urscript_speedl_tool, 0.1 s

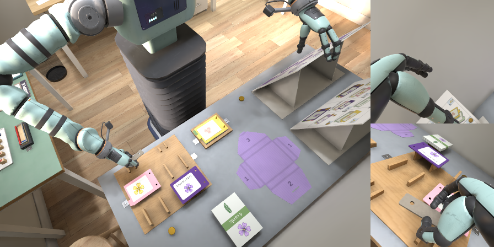R -267 756 284, 24 94 25, 72 0 -70, 9, tips 15 23 91, 15 53 92, 5 37 55. L 313 428 448, 19 90 -39, -40 43 81, 81, tips 13 10 103, 18 -89 104, 3 -89 105. Base. Camera 819, -8 86 50, 100 9 0

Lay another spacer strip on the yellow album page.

speedl(in_tool([0.164, 0.083, 0.053, 0.24, 0.03, -0.69]), a=5) # right
rq_move(255) # right
set_thumb([0.000, 0.000, 0.000]) # right
set_index([0.000, 0.000, 0.000]) # right
set_middle([0.000, 0.000, 0.000]) # right
speedl(in_tool([0.000, 0.000, 0.000, 0.00, 0.00, 0.00]), a=5) # left
rq_move(0) # left
set_thumb([0.000, 0.000, 0.000]) # left
set_index([0.000, 0.000, 0.000]) # left
set_middle([0.000, 0.000, 0.000]) # left
set_base([0.000, 0.000, 0.00])
